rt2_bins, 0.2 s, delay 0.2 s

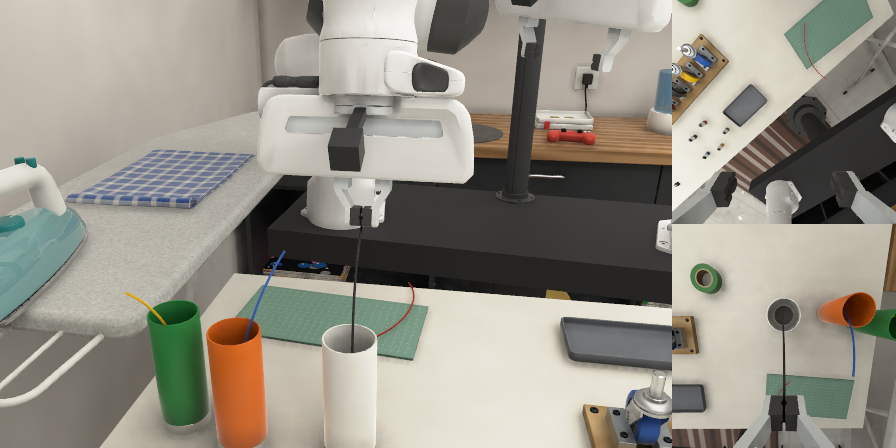R 725 -144 1024, 20 2 -98, 9 -100 0, 2. L 483 34 1147, 1 -9 -100, -60 -80 6, 80. Camera 1249 -11 1233, -89 -27 -38, -29 96 -1

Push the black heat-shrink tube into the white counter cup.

0 132 129 120 127 133 128 255 128 128 128 128 128 128 0
